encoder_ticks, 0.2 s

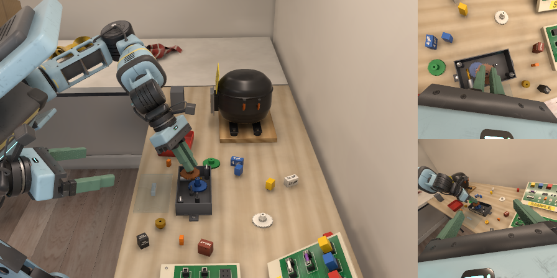R joints 103 55 -38 143 66 -63 -139, 444 -110 280, 66 69 -29, 73 -69 3, 110. L joints 147 46 -112 116 -103 60 58, 569 173 96, 52 -16 -84, -30 -96 0, 11. Torso joints 339. Base. Camera 761 -724 742, -13 84 -53, 99 15 -1
3218,2671,1620,3679,2803,1328,464,110,3720,2567,776,3364,872,2727,2710,11,339,0,0,2048

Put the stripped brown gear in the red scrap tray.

3218,2670,1619,3679,2803,1327,464,110,3744,2632,778,3404,878,2770,2724,0,339,0,0,2048
